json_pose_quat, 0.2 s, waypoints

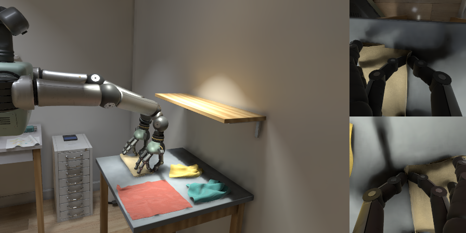R 657 -103 22, -13 -1 -99, -99 -1 13, 0, tips 0 -9 145, 23 78 145, 0 7 148, -23 78 145. L 647 115 24, -19 0 -98, 98 2 -19, 0, tips 0 8 146, 23 -78 145, 0 -7 148, -23 -87 141. Base. Camera 243 -1187 560, 42 88 -22, 91 -42 7
{"right": {"position": [0.657, -0.103, 0.022], "rotation": [0.049, 0.709, -0.702, -0.044], "gripper": 0.000, "thumb": [0.000, -0.009, 0.145], "index": [0.023, 0.078, 0.145], "middle": [0.000, 0.007, 0.148], "ring": [-0.023, 0.078, 0.145]}, "left": {"position": [0.647, 0.115, 0.024], "rotation": [0.070, -0.699, -0.709, 0.065], "gripper": 0.000, "thumb": [0.000, 0.008, 0.146], "index": [0.023, -0.078, 0.145], "middle": [0.000, -0.007, 0.148], "ring": [-0.023, -0.087, 0.141]}, "base": [0.000, 0.000, 0.000]}

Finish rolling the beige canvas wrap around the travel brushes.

{"right": {"position": [0.660, -0.104, 0.022], "rotation": [0.043, 0.710, -0.702, -0.039], "thumb": [0.000, 0.018, 0.129], "index": [0.023, 0.077, 0.145], "middle": [0.000, -0.033, 0.118]}, "left": {"thumb": [0.000, -0.020, 0.129], "middle": [0.000, 0.035, 0.118], "ring": [-0.023, -0.089, 0.140]}}
